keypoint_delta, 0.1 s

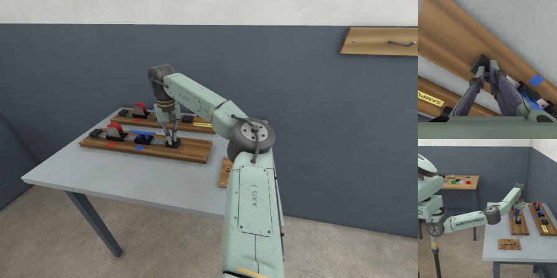R -153 404 574, 0 100 1, -91 0 -41, 9. Base. Camera 467, 0 58 81, 100 0 0

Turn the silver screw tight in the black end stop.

R499500500493500493507500507 B500500500
